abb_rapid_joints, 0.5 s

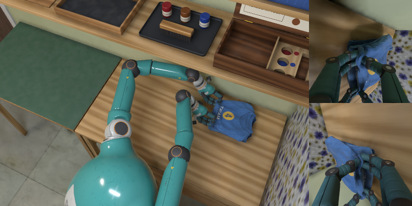R joints 134 -18 -85 23 -115 98 108, 551 191 65, 51 -40 -76, -57 51 -65, 0, tips 0 -8 142, 12 8 144, -12 8 144. L joints 98 89 -70 97 -74 44 -15, 634 282 66, 47 -43 -77, 58 -51 64, 0, tips 0 7 142, 12 -9 144, -12 -9 145. Torso joints 348. Base. Camera 102 -427 1506, 13 50 -86, 93 -36 -7
T_ROB_R: MoveAbsJ [134.1,-18.3,-84.8,22.9,-114.6,97.9,108.3], vmax, fine, tool0;
T_ROB_R: g_MoveTo 0.0;
T_ROB_R: Set_thumb [0.0,-7.9,142.3];
T_ROB_R: Set_index [11.5,8.1,144.1];
T_ROB_R: Set_middle [-11.5,8.4,144.1];
T_ROB_L: MoveAbsJ [98.1,89.5,-70.4,97.5,-73.9,44.1,-14.6], vmax, fine, tool0;
T_ROB_L: g_MoveTo 0.0;
T_ROB_L: Set_thumb [0.0,7.1,141.6];
T_ROB_L: Set_index [11.5,-9.2,144.2];
T_ROB_L: Set_middle [-11.5,-9.4,144.5];
Set_torso [347.8];
Set_base [0.0,0.0,0.0];

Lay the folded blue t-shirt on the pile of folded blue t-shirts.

T_ROB_R: MoveAbsJ [134.9,-19.0,-84.0,21.7,-113.9,98.0,107.7], vmax, fine, tool0;
T_ROB_R: Set_thumb [0.0,21.9,121.1];
T_ROB_R: Set_index [11.5,-15.7,130.7];
T_ROB_R: Set_middle [-11.5,-16.2,130.2];
T_ROB_L: MoveAbsJ [98.3,90.2,-70.3,97.8,-73.7,45.5,-14.6], vmax, fine, tool0;
T_ROB_L: Set_thumb [0.0,-21.7,121.2];
T_ROB_L: Set_index [11.5,15.7,130.3];
T_ROB_L: Set_middle [-11.5,16.6,130.5];
